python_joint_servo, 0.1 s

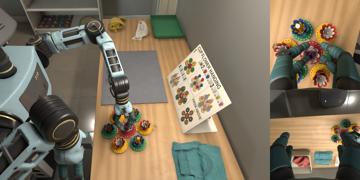R joints 156 66 -119 110 -55 112 134, 352 -301 362, 0 0 -100, 0 100 0, 112, tips 19 -66 131, 19 66 131, -19 66 131, -19 -66 131. L joints 102 21 -111 95 -78 51 -96, 474 -40 93, 9 -36 -93, -97 -24 0, 24, tips 19 21 131, 19 -20 131, -19 -20 131, -19 20 131. Torso joints 649. Base. Camera 491 -485 881, 4 65 -76, 100 -2 3
right.servo_j([2.730, 1.151, -2.079, 1.922, -0.955, 1.955, 2.346])
right.gripper.move(0.112)
right.move_thumb(0.019, -0.066, 0.131)
right.move_index(0.019, 0.066, 0.131)
right.move_middle(-0.019, 0.066, 0.131)
right.move_ring(-0.019, -0.066, 0.131)
left.servo_j([1.781, 0.362, -1.932, 1.666, -1.354, 0.893, -1.676])
left.gripper.move(0.024)
left.move_thumb(0.019, 0.021, 0.131)
left.move_index(0.019, -0.020, 0.131)
left.move_middle(-0.019, -0.020, 0.131)
left.move_ring(-0.019, 0.020, 0.131)
torso.move(0.649)
base.move(0.000, 0.000, 0.000)

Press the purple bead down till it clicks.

right.servo_j([2.729, 1.150, -2.079, 1.921, -0.955, 1.955, 2.345])
left.servo_j([1.771, 0.360, -1.943, 1.674, -1.369, 0.872, -1.665])
left.gripper.move(0.025)
left.move_index(0.019, -0.021, 0.131)
